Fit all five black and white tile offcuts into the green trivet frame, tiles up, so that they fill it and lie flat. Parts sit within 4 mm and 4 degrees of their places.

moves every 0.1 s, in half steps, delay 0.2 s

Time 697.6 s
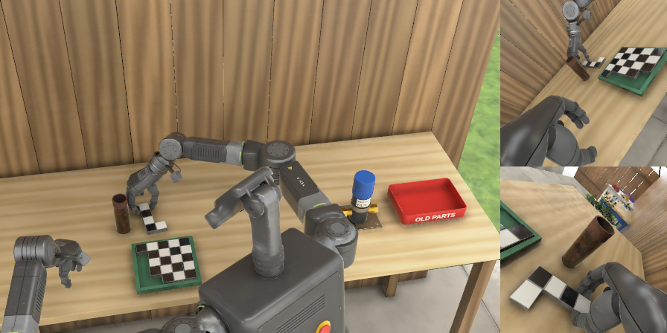C540 R429849618500600500405500467025t515525625i524564626m507564626r490540565l479539559e526797608 L397825532501600500484500401037t515480625i523427625m507428625r490460566l479461559e396796433

Rr500500497l501500497
Rr500500497l500500498
Rr500500497l500500498
hold
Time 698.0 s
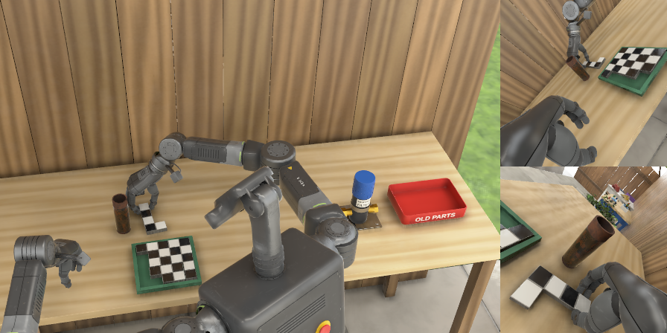C540 R429849618500600500405500467024t515525625i524564625m506564626r491540561l479539555e526797608 L397825532501600500484500401037t515480625i523427625m507428625r490460566l479461559e396796433

R506500500r500500497l500501498
R513500503
R526500509e519492508
R541500517t501518495r499501499l500501498e534492513
R550498519e542492515
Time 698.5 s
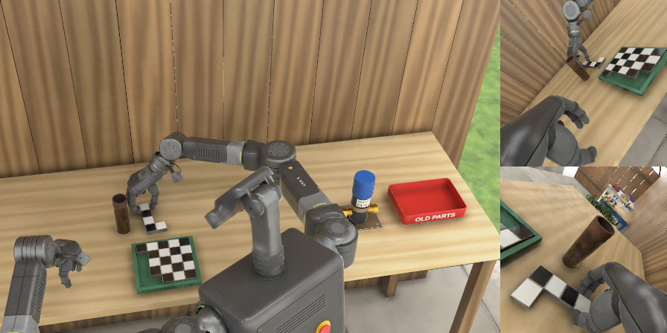C540 R430849618500600500405500467024t516525625i524564625m506564626r491540558l479540553e528796609 L397825532501600500484500401037t515480625i523427625m507428625r490460566l479461559e396796433

R548500517e541498514
R541500514r500501499e533498510
R528500508
R517500504
